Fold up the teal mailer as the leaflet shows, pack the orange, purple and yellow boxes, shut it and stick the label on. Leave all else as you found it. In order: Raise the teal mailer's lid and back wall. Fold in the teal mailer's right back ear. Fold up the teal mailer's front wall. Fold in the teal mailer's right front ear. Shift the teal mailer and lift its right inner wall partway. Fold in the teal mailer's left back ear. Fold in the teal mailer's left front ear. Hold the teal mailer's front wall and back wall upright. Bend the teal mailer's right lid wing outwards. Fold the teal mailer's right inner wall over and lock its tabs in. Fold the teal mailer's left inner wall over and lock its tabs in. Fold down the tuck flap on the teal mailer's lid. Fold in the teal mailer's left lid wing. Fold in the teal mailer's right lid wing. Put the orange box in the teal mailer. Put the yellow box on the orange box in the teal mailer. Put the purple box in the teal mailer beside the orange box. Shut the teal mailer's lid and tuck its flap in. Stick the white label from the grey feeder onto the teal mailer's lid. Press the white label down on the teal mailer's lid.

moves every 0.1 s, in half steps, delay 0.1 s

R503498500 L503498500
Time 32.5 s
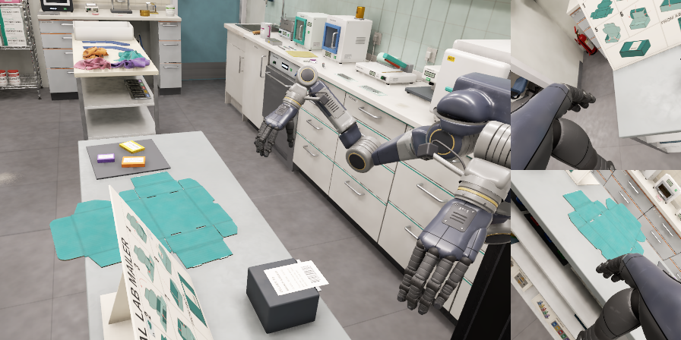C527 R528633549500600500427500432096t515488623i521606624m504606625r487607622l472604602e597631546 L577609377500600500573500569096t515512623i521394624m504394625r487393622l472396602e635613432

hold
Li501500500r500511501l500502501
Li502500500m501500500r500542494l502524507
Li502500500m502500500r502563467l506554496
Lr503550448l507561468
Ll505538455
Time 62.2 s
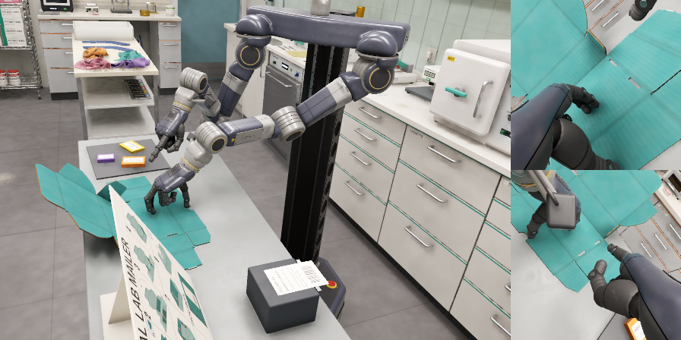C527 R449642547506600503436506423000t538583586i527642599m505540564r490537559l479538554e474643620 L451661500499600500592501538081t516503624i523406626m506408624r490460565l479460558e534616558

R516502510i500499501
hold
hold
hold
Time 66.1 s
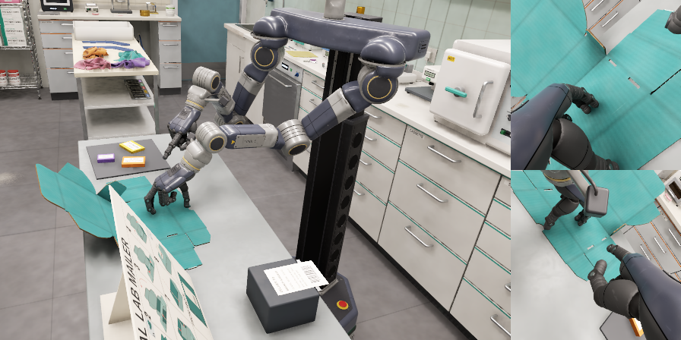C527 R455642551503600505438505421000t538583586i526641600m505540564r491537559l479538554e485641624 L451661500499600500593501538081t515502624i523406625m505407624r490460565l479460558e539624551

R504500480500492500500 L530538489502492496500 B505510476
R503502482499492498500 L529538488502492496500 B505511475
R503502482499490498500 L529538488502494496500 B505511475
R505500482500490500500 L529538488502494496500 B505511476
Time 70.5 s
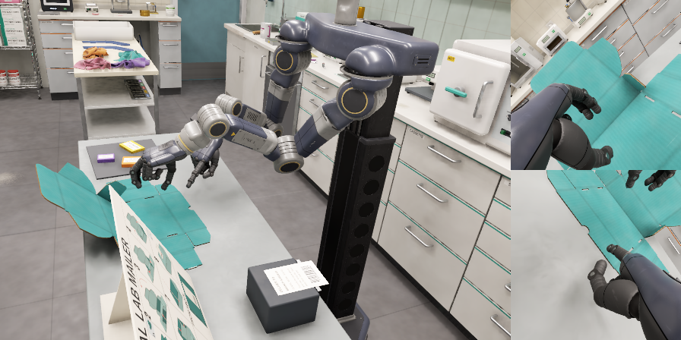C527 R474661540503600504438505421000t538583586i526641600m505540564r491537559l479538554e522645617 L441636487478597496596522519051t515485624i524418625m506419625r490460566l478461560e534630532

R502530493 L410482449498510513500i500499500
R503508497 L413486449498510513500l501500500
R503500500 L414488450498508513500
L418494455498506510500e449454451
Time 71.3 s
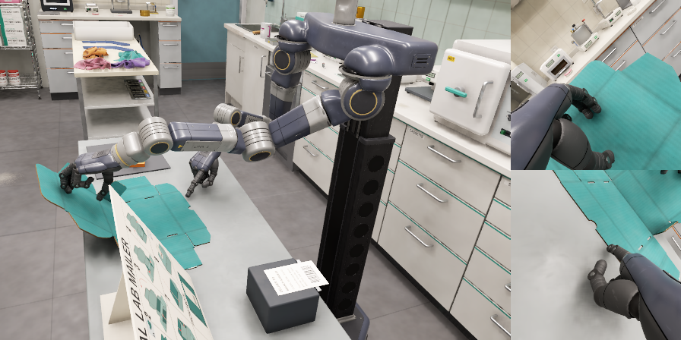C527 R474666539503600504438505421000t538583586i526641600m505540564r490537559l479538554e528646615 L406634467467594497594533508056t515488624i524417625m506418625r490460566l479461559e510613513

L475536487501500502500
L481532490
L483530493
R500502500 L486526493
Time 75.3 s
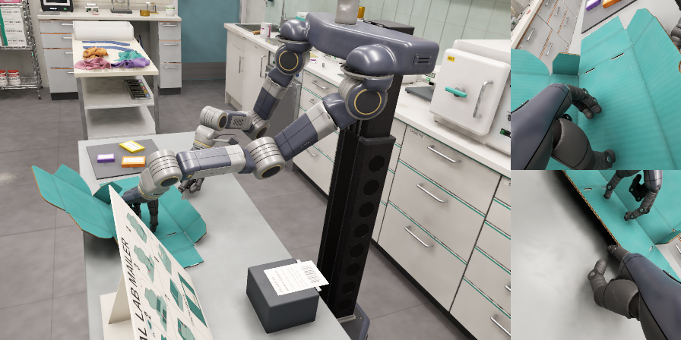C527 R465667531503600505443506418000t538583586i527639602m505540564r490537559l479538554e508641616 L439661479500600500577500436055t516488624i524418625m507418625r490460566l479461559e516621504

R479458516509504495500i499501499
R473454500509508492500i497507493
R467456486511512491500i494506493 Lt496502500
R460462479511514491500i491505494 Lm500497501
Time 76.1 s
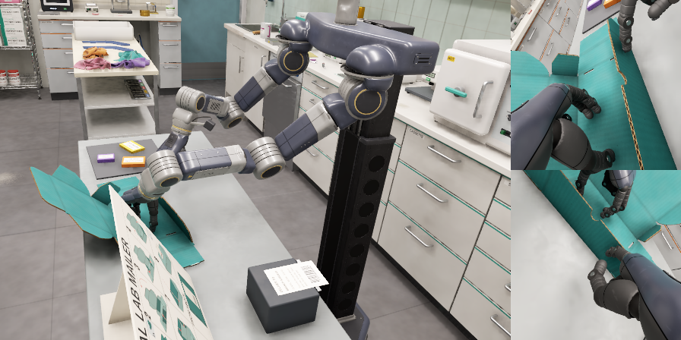C527 R452653528517597519436525428000t538583586i521636604m505540564r491537559l479538554e485627607 L439661478499600500577501436055t516487624i523417626m506418625r490460566l479461559e516621504

R471510482506504495500i502511487
Ri511509489 Lt494504500
R493508495i513508490 Li501501500
Ri513506492 Lt495505500
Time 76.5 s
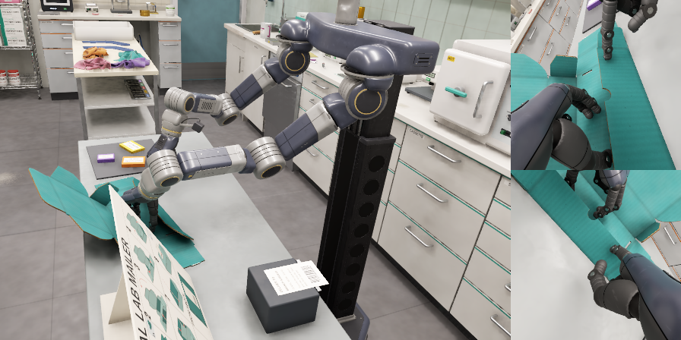C527 R448654526520596521435529430000t538583586i523644597m505540564r491537559l479538554e481623602 L439661478499600500577501436055t515488624i523417626m506418625r490460566l479461559e516621504

Ri513500498
R500506494i509496504 Li502501500
R525502507498496501500i505492507e510510521
R552498526492492507500i499490510e532534546 Lm501497501
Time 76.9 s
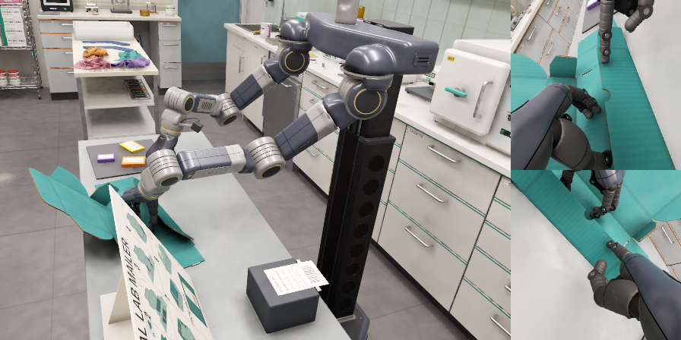C527 R447654527519596519434527430000t538583586i534644597m505540564r490537559l479538554e481623602 L438661479499600500577500436055t515488624i523418625m506418625r490460566l479461559e516621504

R552500547493494504500i489492508e546540553 Li501500500
R534506560498496494500i488496504e542530548 Lt495505500
R510506569502500485500i492503498
R491504572506504476500i500506495
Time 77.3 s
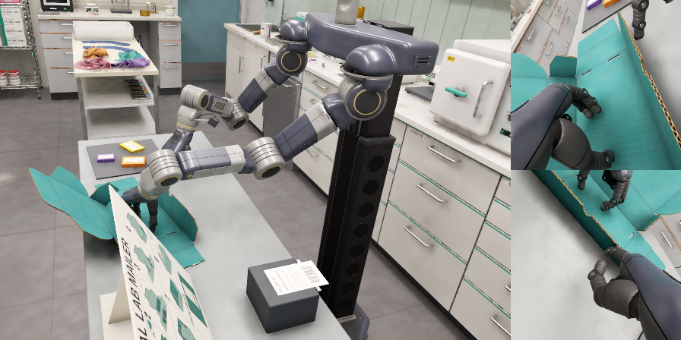C527 R456654537518597515437523426000t538583586i524634606m505540564r491537559l479538554e489630613 L438661479499600499577500436055t515488624i524418625m506418625r490460566l479461559e516622504

R471500568506502473500
R458498561503500473500i503503497
R468496539501500483500
R488498513 Lt495506500
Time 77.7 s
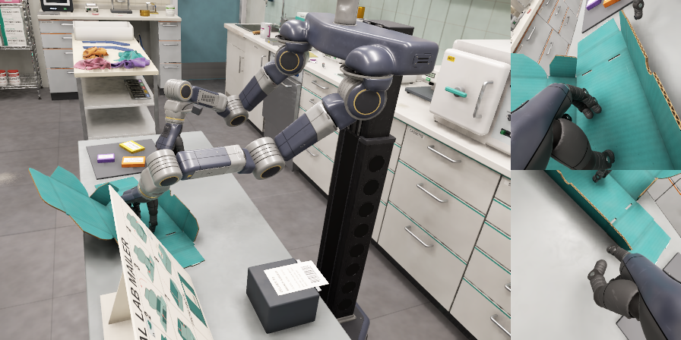C527 R450654552536592517441536428000t538583586i526640601m505540564r490537559l479538554e489629618 L438661479499600499577500436055t515488624i524418625m506418625r490460566l479461559e516622504

R500500500502500499500
hold
R499500496
R478498487502496499500
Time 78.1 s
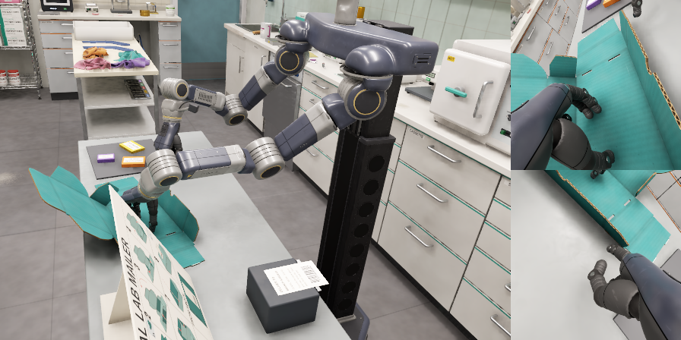C527 R450653553537591517442537428000t538583586i526641601m505540564r490537559l479538554e489628619 L438661479500600499577500436055t515488624i524418625m506418625r490460566l479461559e516622504

R453494477505490496500 Lm501496501
R447482467511490491500 Li500500501
R452470460518494487500
R462466451521496484500
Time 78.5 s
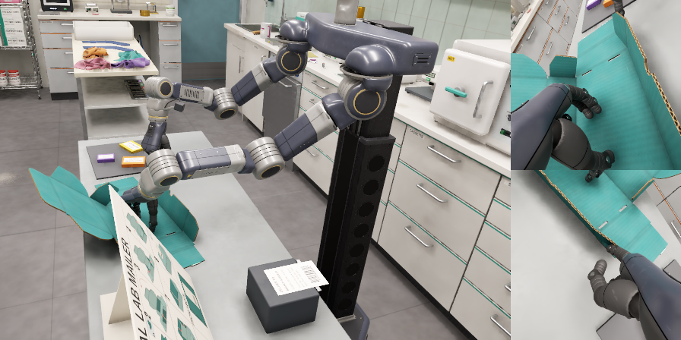C527 R440651548541588525448545427000t538583586i526640601m505540564r491537559l479538554e480621613 L438661479499600500577500436056t515489625i524418625m506418625r490460566l479461559e516622504

R473464441521496484500i500501498 Li500499500
R483472435521496484500i500503495 Lm500497501
R492484433521496484500i501505494 Lt497506500
R501492438519496486500i502506493
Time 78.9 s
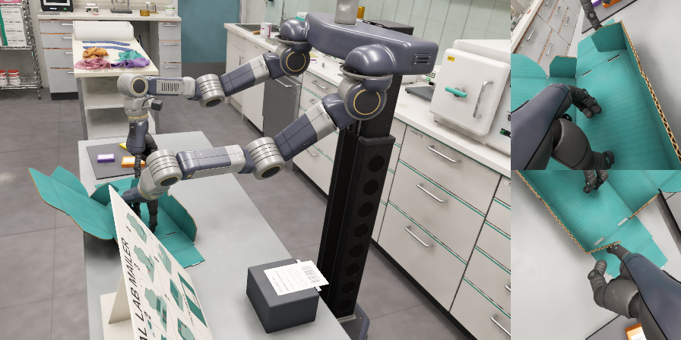C527 R435644536550576540457563435000t538583586i525640600m505540564r490537559l479538554e469604594 L438661479499600500577500436056t514489625i524418625m507417625r490460566l479461559e516622504

R509498447516498488500i503503498
R514504456515498490500i503498503
R518510463515498490500i503495506
R523514472512498492500i501491510 Lt497505499m500498501
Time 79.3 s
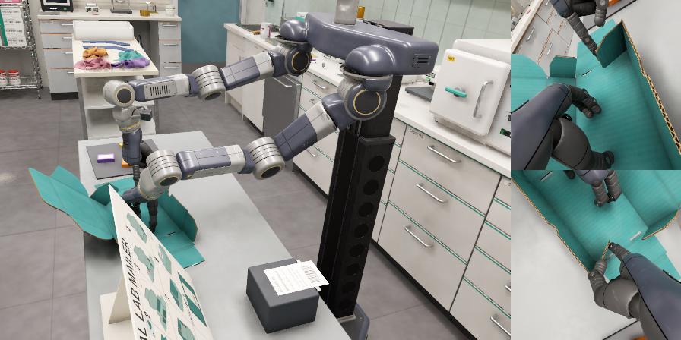C527 R438643526557565550465574443000t538583586i527643598m505540564r491537559l479538554e470592572 L438661479499600499577500436056t514489625i523418625m507417625r490460566l479461559e516622504

R523516480507498496500i499491509 Lt498505499i501499500
R519516491i497493506
R519514497i497503497 Lt498505500m500499502
R520514501i496505494
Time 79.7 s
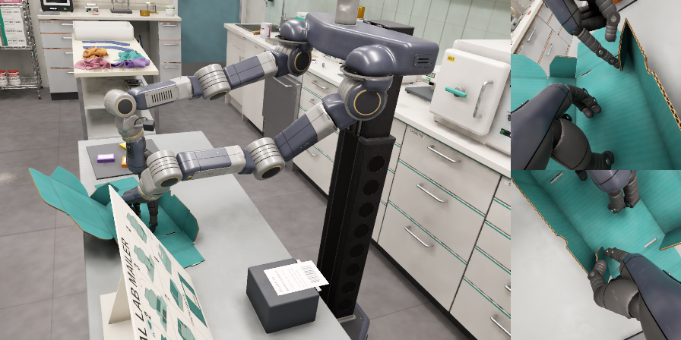C527 R443646522558561554468578446000t538583586i526633607m505540564r491537559l479538554e474588563 L439661479499600500576501436057t514489624i524418625m507417625r490460566l479461559e516622504

R520512501i498505494
R514508501i500505494
Ri504507492
Ri507506493 Lt499504501i500498501
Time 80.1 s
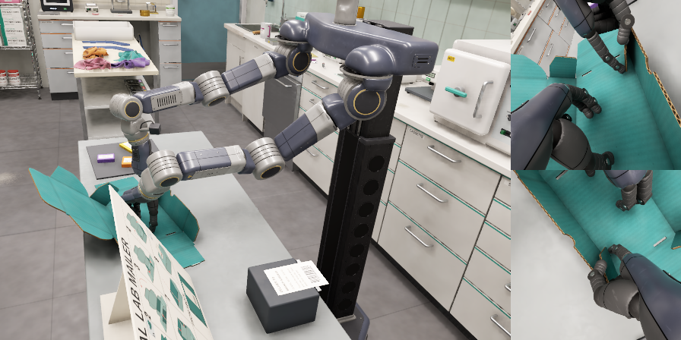C527 R446648523558562554468578446000t538583586i523642598m505540564r491537559l479538554e473595568 L438661479499600500576501436057t514490624i524418625m507417625r490460566l479461559e516622504

Ri509502498 Lt499503501m499499502
Ri507495506
Ri502494508
Ri496490512
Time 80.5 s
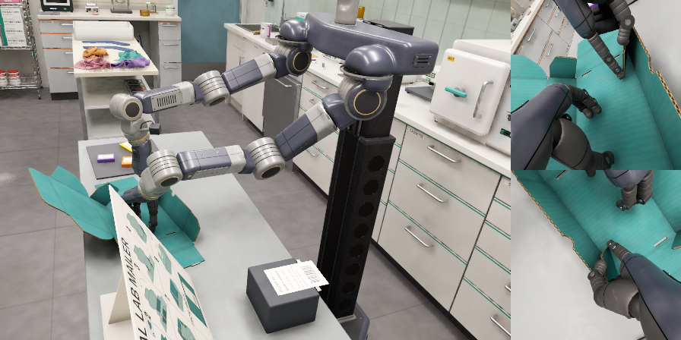C527 R446648523558561554468578446000t538583586i533644596m505540564r491537559l479538554e473595568 L439661479499600500576501435057t514489625i524418626m506417626r490460566l479461559e516622504

R500500500i489488512
R486480512492502507500i487492508 Lt500504500
R470454529483504514500i488499500e471512576 Li501498499
R464456547479504518500i493505494e471520597 Lt500504500m500500501
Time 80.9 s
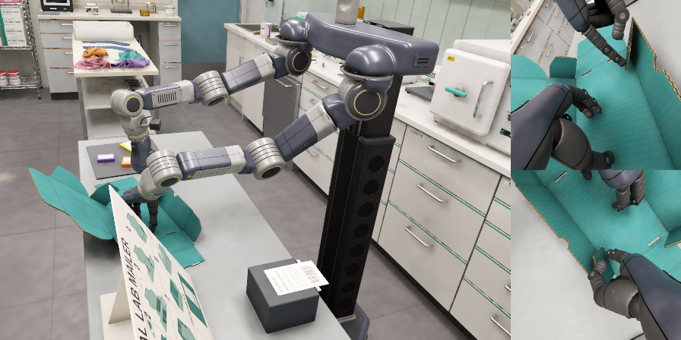C527 R444645524556566550465574443000t538583586i521634607m505540564r490537559l479538554e472596571 L439661479499600500576501435057t514489625i524418626m506417626r490460566l479461559e516622504

R471474558477500520500i503505495
R479492564479500521500i508505495 Lt500503500i500501500
R484502567480500526500i508503498
R497514572481498527500i505501499 Lt501502500
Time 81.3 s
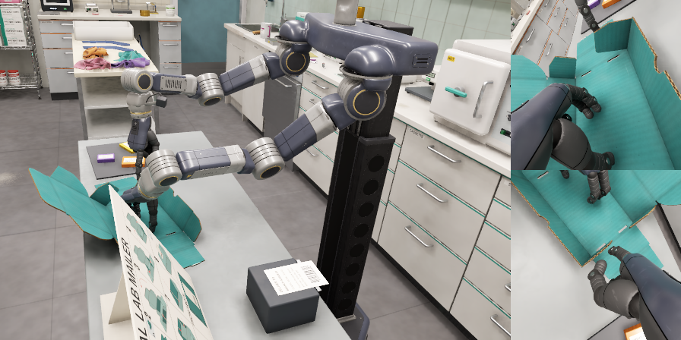C527 R437640537544582537453556432000t538583586i523640601m505540564r490537559l479538554e468603594 L438661479499600499576500435058t514490624i524416625m506418625r490460566l479461559e516622504

R508524576483496526500 Lt501501500i499502500
R513530576484496527500
R512532575484498527500
R503536567481498524500e579558572
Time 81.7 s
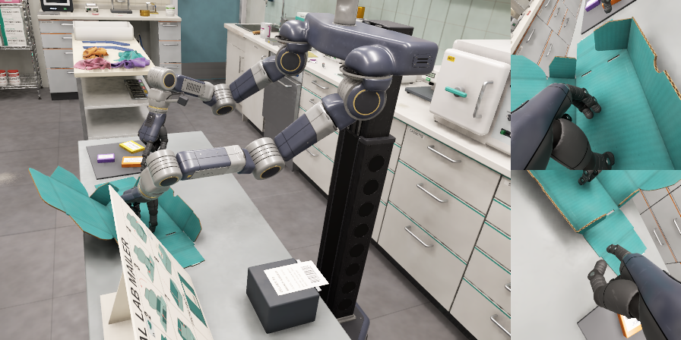C527 R438646554524594526445535424000t538583586i526640601m505540564r491537559l479538554e478618615 L438661479499600499576500435058t514490624i524417625m506418625r490460566l479461559e516622504

R489540557480498523500 Lt501500501i499502501
R480542550477500523500
R474542544476500521500 Li499503500m500499501
R480528526484500512500 Lt502500500
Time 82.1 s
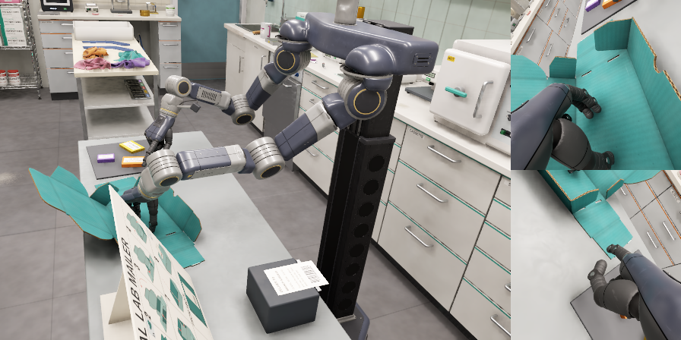C527 R434655566507599509441511420000t538583586i526640601m505540564r491537559l479538554e496631628 L438661479499600500576501435057t514489625i524417626m506417626r490460566l479461559e516621504

R491512508
Li500503500
R502500496501500502500
hold
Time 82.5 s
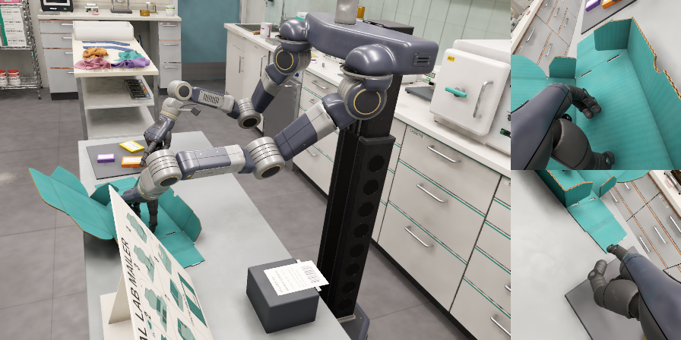C527 R432658569503600504441505420000t538583586i526640601m505540564r490537559l479538554e502634629 L438661479499600500576500435058t514490624i524417625m506417625r490460566l479461559e516621504

L510528496499498496500t502498500i500504500m500502501
L506506498500488497500t501489500i500512500m500511500
L502478499500476497500t501488500m500512500
R502498499 L503456503501468502500t500489500i500512500m500512500
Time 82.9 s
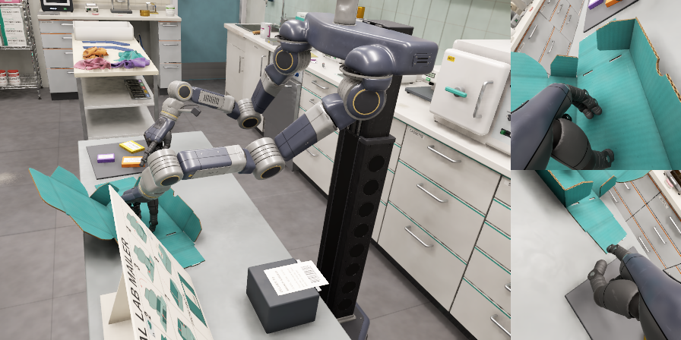C527 R432658568503600505441505420000t538583586i526640601m505540564r490537559l479538554e503634629 L439661479500600500580500440046t515484624i524424626m506422626r490460566l479461559e516622505

L506444513501464507500t500496500i500505500m500505500
L513454521501464510500t500498500i500504500m500504500
L513466524501464510500t500497500e528518547
L514474522501464510500t500497499i500503499m500502499e531520547
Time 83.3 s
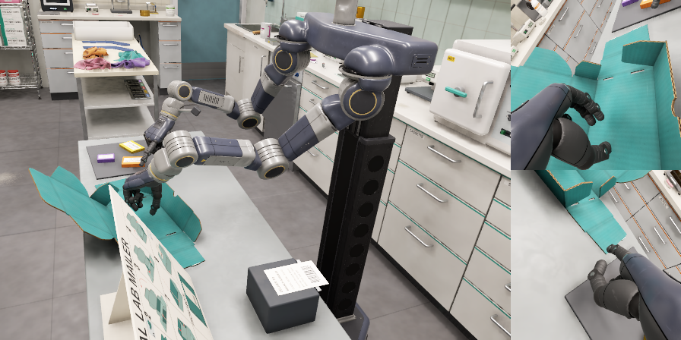C527 R432658568503600504441505420000t538583586i526640601m505540564r491537559l479538554e503634629 L440650482494600500593505463030t515477624i524432625m506431625r490460566l479461559e520625513

L515476524502466511500t501482495i499509497m499509497r500500498l500500498e537522542
L517476525502466511500t500497500i500501500m500501500r500500499l500500501
L517474525502464511500t501491498i499504499m500504499r500500498l500500499
L517474525501464513500t499508503i501495502m500496502r500500501l500500501
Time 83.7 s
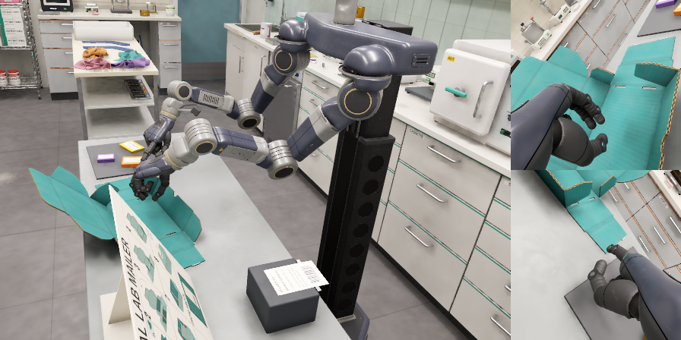C527 R432658568503600505441505420000t538583586i526640601m505540564r491537559l479538554e503634629 L442645487486599499598514489016t516467623i523437624m506436624r490460565l479461559e528630523

L517476525501466513500m500497501
L517482528501466513500t499507502
L518486530501466513500t500503500
L520492533498466513500
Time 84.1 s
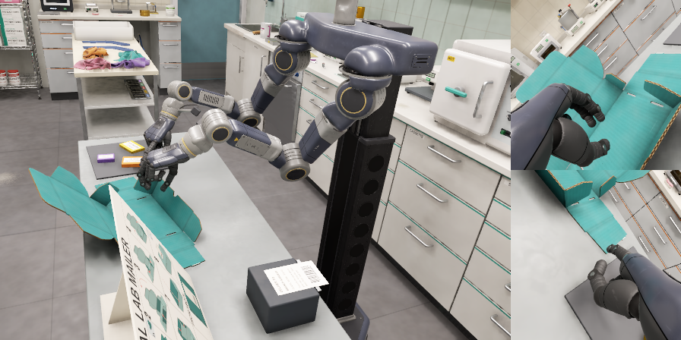C527 R432658568503600505441505420000t538583586i526640601m505540564r491537559l479538554e503634629 L445640493477597494596524516025t515473625i524433626m506433625r490460566l478461560e539635529

L523500536496466514500e562518520
L524510540495468518500e571520512
L527518543493470519500
L527524543490470519500
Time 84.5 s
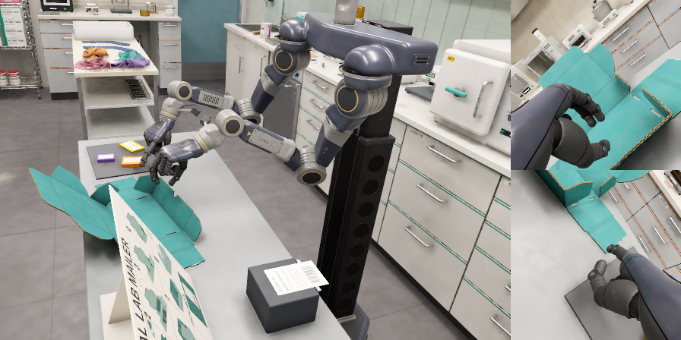C527 R432658568503600504441505420000t538583586i526640601m505540564r491537559l479538554e503634629 L449641501468593484586536537026t515474624i524433626m506433625r490460566l478461560e553639533

L524528543490470519500
L512534529493478517500
L498542510496486511500
L490544495
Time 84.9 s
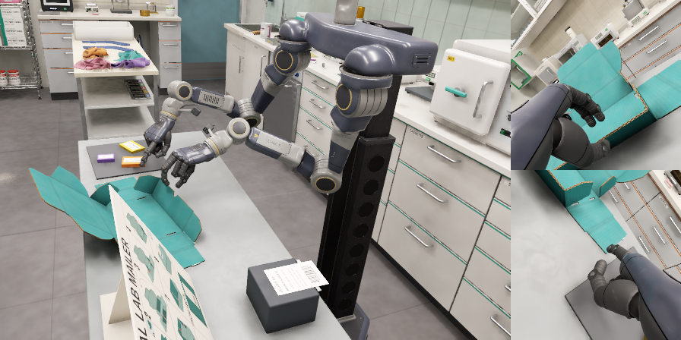C527 R432658568503600504441505420000t538583586i526640601m505540564r491537559l479538554e503634629 L452647509460587472572549549026t515474624i524433626m506433625r490460566l478461560e566643530

L487540488
L491526489
hold
hold
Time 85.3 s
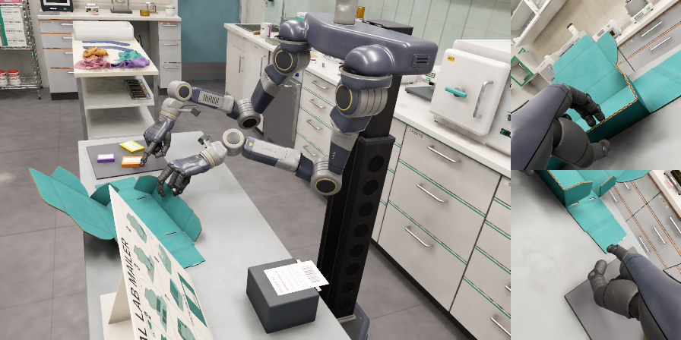C527 R432658568503600505441505420000t538583586i526640601m505540564r490537559l479538554e503634629 L450655507459587471571550550026t515474624i524433626m506433625r490460566l478461560e566644528

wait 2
Lt500495500i500506500m500505500
hold
Lt500495500i500507500m500505500
Lt500496500i500507500m500505500
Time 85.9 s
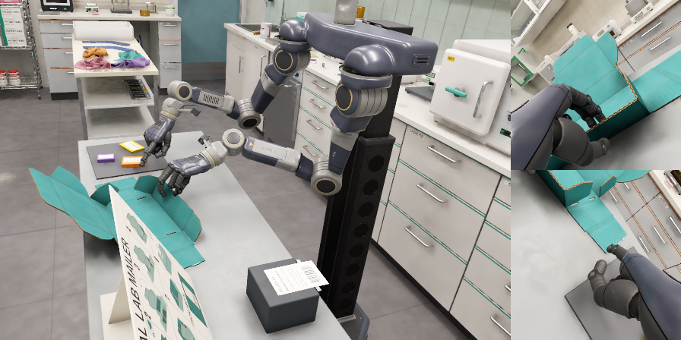C527 R432658568503600504441505420000t538583586i526640601m505540564r491537559l479538554e503634629 L450655507459587471571550550019t515470624i524438626m506437625r490460566l478461560e566644528

Lt500496500i500507500m500505500
Lt500496500i499507499m500505500
Lt500496500i499506499m500505500
Lt500496500i500502500m500505500
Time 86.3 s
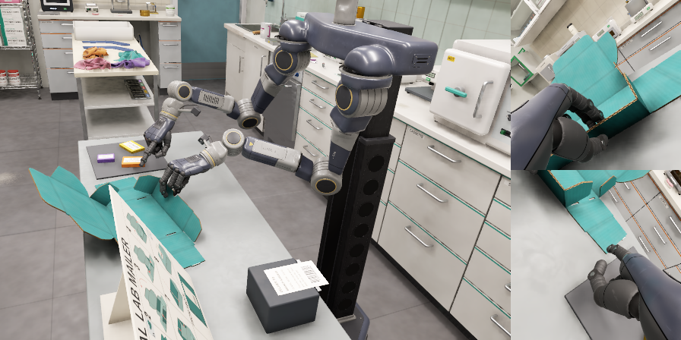C527 R432658568503600504441505420000t538583586i526640601m505540564r490537559l479538554e503634629 L450655507459587471571550550007t515466624i524445626m506442625r490460566l478461560e566644528

Lt500496500m500505500
Lt500497499i499503499m500502499
Lt502482493i497511495m499507495r500500498l501500498
Lt504469484i495517492m499514491r500500497
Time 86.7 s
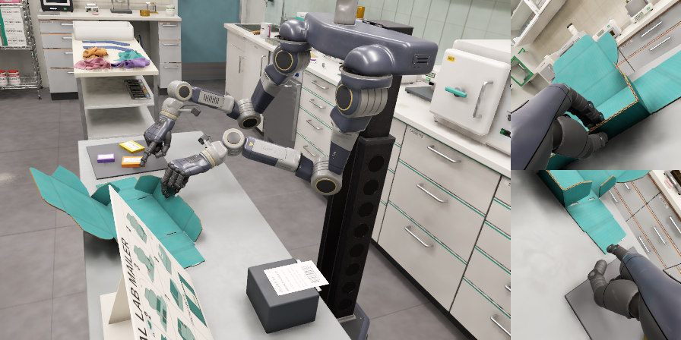C527 R432658568503600504441505420000t538583586i526640601m505540564r490537559l479538554e503634629 L450654507459587471571550550000t515463624i524448626m506447625r490460566l478461560e566644528

Lt505463479i495520490m499516490l501500497
Lt505464480r500500497
Lm501515491r500500497l501500497
hold
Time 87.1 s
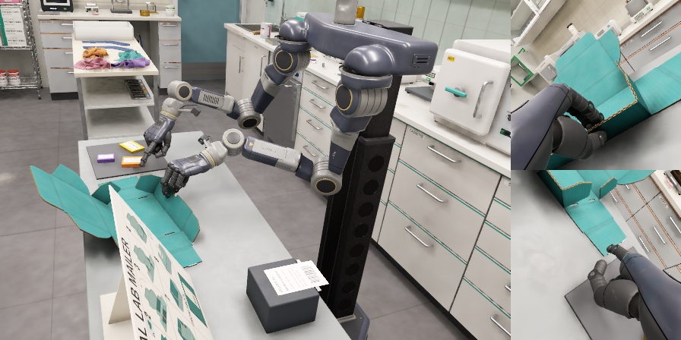C527 R432658568503600504441505420000t538583586i526640601m505540564r491537559l479538554e503634629 L450655507459587471571550550000t515461624i523449625m505448624r490460562l479461556e566644528

Li495520490r500500497l500500498
Ll500500498
hold
L503498497r500499498l500499498
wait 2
R541502517500506500500 L496484493506498489500r500499499l500499499
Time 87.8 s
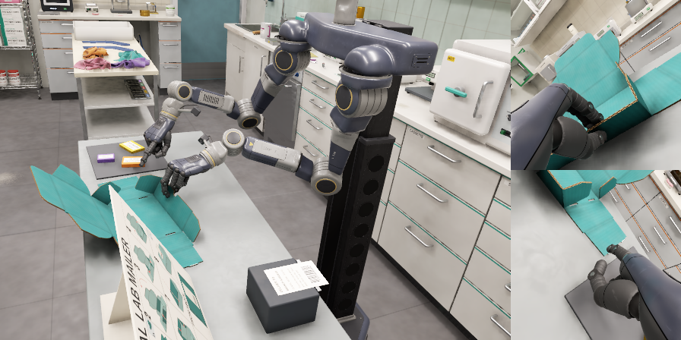C527 R432658568503600504441505420000t538583586i526640601m505540564r491537559l479538554e503634629 L450654507459587471571550550000t515461624i523449625m506448624r490460558l479460552e566644528

R580504534500512500500 L491468489513498481500
R595504539500512500500 L489460491516500478500
R594504537500512500500e609542458 L489464491514502480500m499515491r499499499l500499499
R584504533502512499500 L493476492508500488500
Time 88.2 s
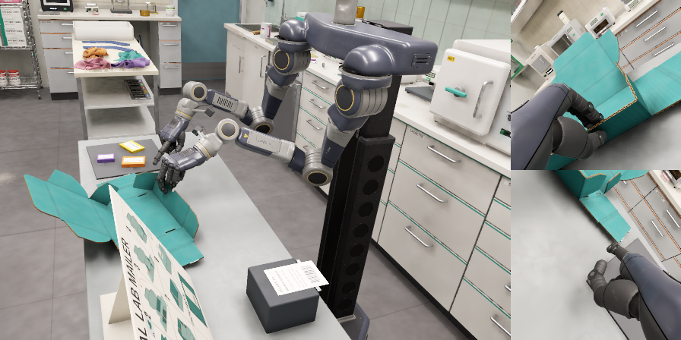C527 R445659574503600504435505424000t538583586i526640601m505540564r491537559l479538554e519642626 L448649506470593478575537554000t515461624i523449625m506448624r490459557l478459551e558639536

R576504529502510499500
R561502521502508499500 L504492499503502495500
R532498509 L511480501509504486500e474474525
L517470501513506478500
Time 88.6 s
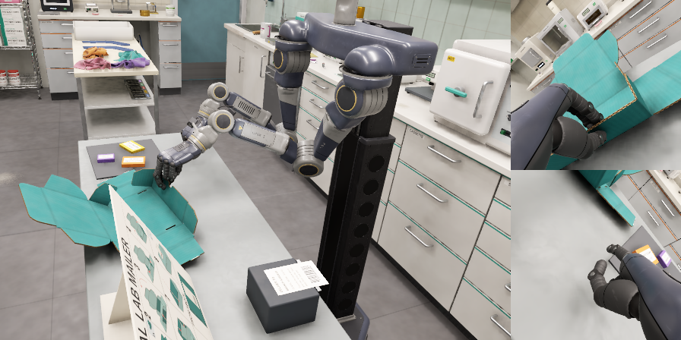C527 R461660581503600503429504429000t538583586i526640601m505540564r491537559l479538554e540648605 L448646505477596483578529555000t515460624i523449625m506449624r490458556l478458551e552635540

L519466507514508477500
R499508496 L524470509514510480500
R491520487 L531476508510508484500
R486526481 L535484509505508488500
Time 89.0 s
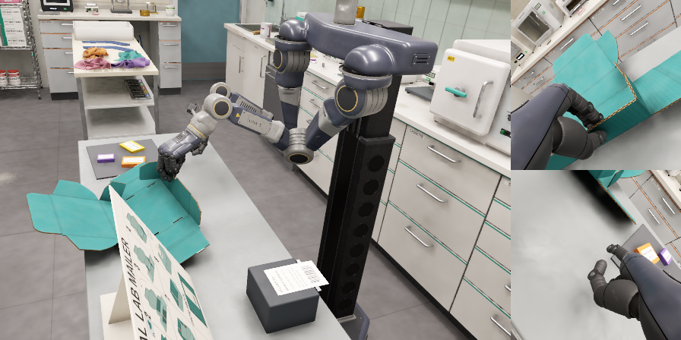C527 R461660581504600504429505430000t538583586i526640601m505540564r490537559l479538554e541648604 L452640507492599494585510552000t515460624i523449625m506448624r490458556l478458551e544628546

R487526482 L535488512505508490500
R486520483 L529492512505506493500
R480510477
R476500473 L506498500
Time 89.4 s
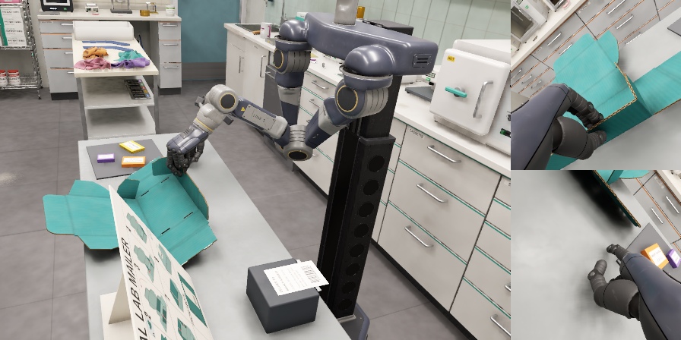C527 R458666577504600504429506430000t538583586i526640601m505540564r490537559l479538554e539648606 L459637509499600498588502548000t515460624i523449625m506448624r490458556l478458551e544627547

R473498473e453490562 Lt504465480i494521489m499514492r500499500
R475498471e451488551
R475498471e452488536
R479498476495500504500 L507508502497500505500
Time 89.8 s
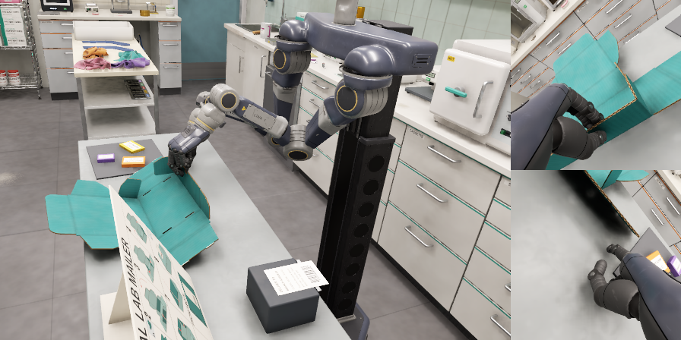C527 R452666571504600504429506430000t538583586i526640601m505540564r490537559l479538554e530646619 L459637510499600498588502548000t515460623i524449625m505448624r490458556l478458551e544627547

R488500486491500508500 L518524505490500516500
R499502493488500513500 L528534510487500525500
R503502495486500515500 L530536511485500529500
R502500496488500513500 L529538512485500529500
